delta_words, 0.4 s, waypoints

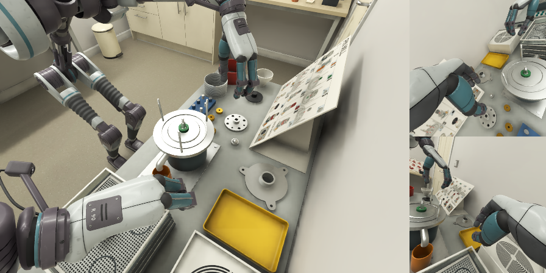R -62 360 135, 36 87 32, 89 -43 16, 15, tips 21 40 153, 30 75 154, 6 75 154. L 81 325 463, -3 100 -3, -49 1 87, 63, tips 21 -18 153, 33 -101 155, 9 -101 154. Base. Camera 540, 0 77 63, 100 -1 0

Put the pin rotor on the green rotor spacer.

R left 1 near 1t500500500i500500500m500500500 L right 32 down 84 away 34 tipaway 1 ccw 1 tipright 2 close 25t500489500i500512500m500514500 B500500500
